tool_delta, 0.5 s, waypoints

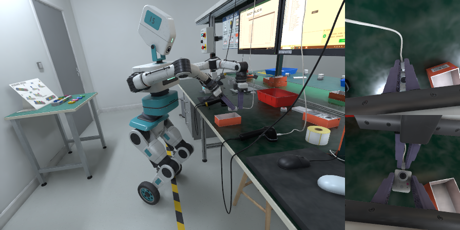R 363 397 1101, 64 76 -12, -18 0 -98, 44. L 413 401 1094, 0 100 -1, -8 -1 -100, 11. Base. Camera 1207, -4 35 94, 99 10 0

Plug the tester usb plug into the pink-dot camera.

R501502500499501500490 L500496500499500500490 B500500500
